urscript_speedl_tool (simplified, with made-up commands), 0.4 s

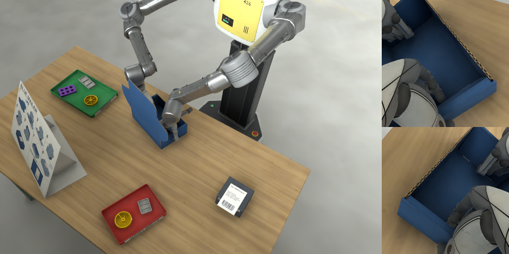R -183 1232 1007, -21 95 24, 63 32 -70, 2, tips 17 34 121, 20 57 123, 7 48 67, -11 47 60. L -40 1229 834, 24 93 -29, 59 -38 -71, 17, tips 16 -28 122, 17 -75 123, 7 -48 78, -11 -43 69. Base. Camera 2052, 3 81 59, 100 -4 0

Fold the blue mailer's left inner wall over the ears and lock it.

right: speedl(in_tool([0.000, 0.000, 0.000, 0.00, 0.00, 0.00]), a=5)
right: rq_move(255)
right: set_thumb([0.000, 0.000, 0.000])
right: set_index([0.000, 0.000, 0.000])
right: set_middle([0.000, 0.000, 0.000])
right: set_ring([0.000, 0.000, 0.000])
left: speedl(in_tool([-0.001, 0.015, -0.004, 0.07, 0.00, -0.01]), a=5)
left: rq_move(254)
left: set_thumb([0.000, 0.002, 0.001])
left: set_index([0.000, 0.003, -0.002])
left: set_middle([0.000, 0.000, -0.004])
left: set_ring([0.000, -0.003, -0.003])
set_base([0.000, 0.000, 0.000])
